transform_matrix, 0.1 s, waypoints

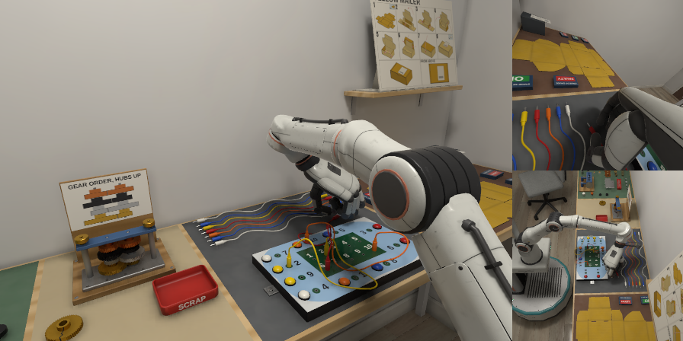R 687 -258 13, 16 -14 -98, -68 -73 -1, 8, tips 25 45 155, 25 88 157, 8 62 105, -14 57 94, -30 56 85. Base. Camera 91 312 419, 84 -45 -31, -48 -88 -3
matrix: 0.714 -0.682 0.158 0.687 -0.668 -0.731 -0.136 -0.258 0.208 -0.008 -0.978 0.013; gripper: 0.008; thumb: 0.025 0.045 0.155; index: 0.025 0.088 0.157; middle: 0.008 0.062 0.105; ring: -0.014 0.057 0.094; little: -0.030 0.056 0.085
base: 0.000 0.000 0.000

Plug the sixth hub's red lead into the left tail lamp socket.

matrix: 0.719 -0.676 0.159 0.687 -0.664 -0.736 -0.131 -0.258 0.206 -0.011 -0.979 -0.007
